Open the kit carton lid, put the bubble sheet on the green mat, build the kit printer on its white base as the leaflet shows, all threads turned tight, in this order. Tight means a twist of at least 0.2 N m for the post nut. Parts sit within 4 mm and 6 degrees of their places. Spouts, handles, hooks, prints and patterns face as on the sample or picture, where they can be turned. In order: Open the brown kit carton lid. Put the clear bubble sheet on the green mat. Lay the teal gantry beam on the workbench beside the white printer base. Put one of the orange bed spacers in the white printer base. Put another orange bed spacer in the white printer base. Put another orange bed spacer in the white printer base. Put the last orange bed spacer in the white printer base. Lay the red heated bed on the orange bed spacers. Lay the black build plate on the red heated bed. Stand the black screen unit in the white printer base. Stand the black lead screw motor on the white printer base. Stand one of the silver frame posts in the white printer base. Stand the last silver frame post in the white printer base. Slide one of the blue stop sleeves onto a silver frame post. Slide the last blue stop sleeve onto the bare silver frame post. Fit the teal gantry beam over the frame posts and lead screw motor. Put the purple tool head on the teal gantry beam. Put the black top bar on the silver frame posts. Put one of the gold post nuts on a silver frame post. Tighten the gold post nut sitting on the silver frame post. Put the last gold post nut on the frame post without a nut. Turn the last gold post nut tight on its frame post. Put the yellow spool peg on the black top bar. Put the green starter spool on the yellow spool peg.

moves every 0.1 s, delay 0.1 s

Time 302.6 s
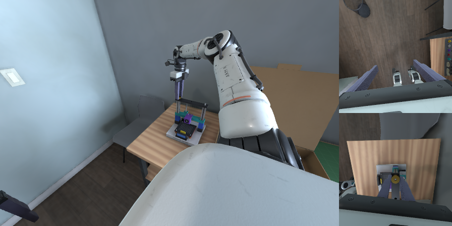C535 R510590417500600500566499575029e535514347 L394607257500600500550500587128e392550182 E440534

hold
hold
hold
hold
R500500500500522500500
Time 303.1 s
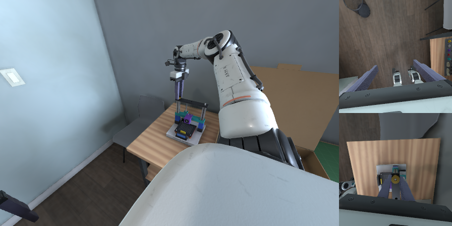C535 R510590417500600500563499577028e536514347 L394607257500600500550500587128e392550182 E440534

R501500500500544500500
R501500500500553500500
R499500500500482500500
hold
